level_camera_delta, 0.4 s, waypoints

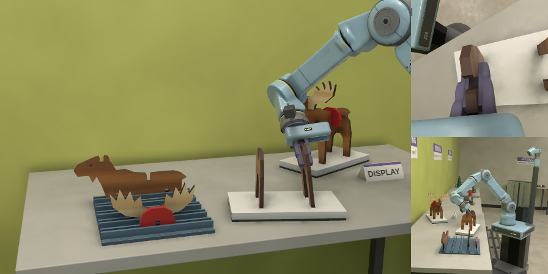R 226 356 1207, 12 70 -70, -99 14 -3, 8. Base. Camera 478, 0 24 97, 100 0 0

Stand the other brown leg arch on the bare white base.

R514507501500500514492 B500500500
